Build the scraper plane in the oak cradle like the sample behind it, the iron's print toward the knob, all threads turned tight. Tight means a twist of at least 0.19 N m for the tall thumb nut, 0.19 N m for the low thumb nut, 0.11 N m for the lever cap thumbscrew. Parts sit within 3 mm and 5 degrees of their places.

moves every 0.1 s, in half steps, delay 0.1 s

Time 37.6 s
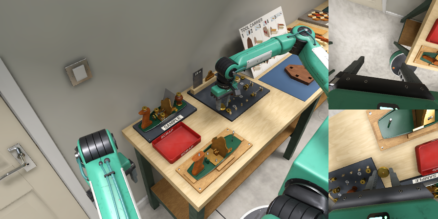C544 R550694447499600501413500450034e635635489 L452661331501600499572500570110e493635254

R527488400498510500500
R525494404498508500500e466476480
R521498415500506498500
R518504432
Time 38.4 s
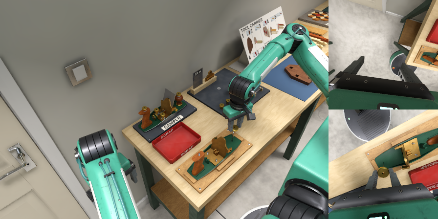C544 R557696420499600500410499457034e625630484 L452661332501600499572500570110e493635254

R502508500
hold
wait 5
R502500500
R502504500502500500500
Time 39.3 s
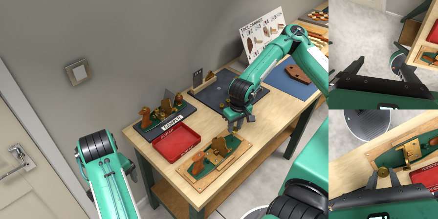C544 R557698420499600500410499457034e624631484 L452661331501600499572500570110e493635254

R502508500
R502508500
R502510500
R502508500
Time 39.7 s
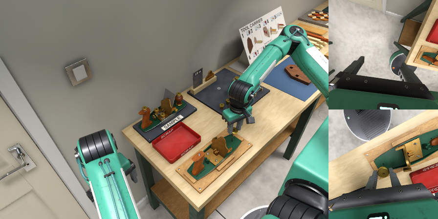C544 R557700420500600501410500456034e623632484 L452661331501600499572500570110e493635254

R504504499
hold
hold
R502498502
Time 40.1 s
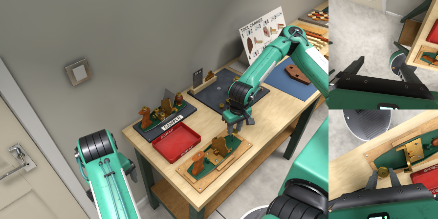C544 R557701419500600501410500456034e623632484 L452661331501600499572500570110e493635254

R502500502
R502512500
R502526500498500502500
R502540500e494518503
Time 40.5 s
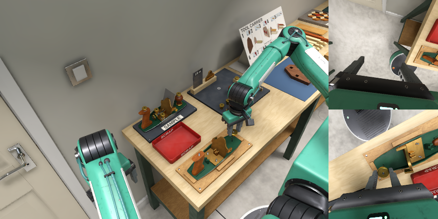C544 R557703419500600500410500456034e623633485 L453661331501600499572500570110e493635254

R502550502
R502550500
R504542499
R504528499502500500500
